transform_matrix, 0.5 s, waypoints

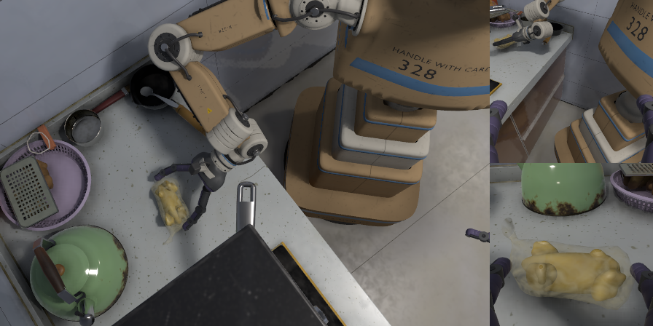R 386 -530 44, 60 -66 -45, -77 -64 -7, 121, tips 0 -69 147, 0 69 147. L 338 81 287, -41 -79 -45, -91 39 15, 126, tips 0 75 146, 0 -74 147. Camera 543 -323 1091, -25 -5 -97, -15 99 -2
right matrix: 0.242 -0.765 0.596 0.386 -0.386 -0.640 -0.664 -0.530 0.890 -0.070 -0.450 0.044; gripper: 0.121; thumb: 0.000 -0.069 0.147; index: 0.000 0.069 0.147
left matrix: -0.060 -0.909 -0.413 0.338 -0.470 0.391 -0.791 0.081 0.881 0.147 -0.450 0.287; gripper: 0.126; thumb: 0.000 0.075 0.146; index: 0.000 -0.074 0.147

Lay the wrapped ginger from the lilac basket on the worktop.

right matrix: 0.245 -0.769 0.590 0.385 -0.392 -0.635 -0.665 -0.531 0.887 -0.068 -0.457 0.037; gripper: 0.108; thumb: 0.000 -0.058 0.149; index: 0.000 0.052 0.151
left matrix: -0.061 -0.909 -0.413 0.337 -0.468 0.392 -0.792 0.081 0.881 0.145 -0.449 0.288
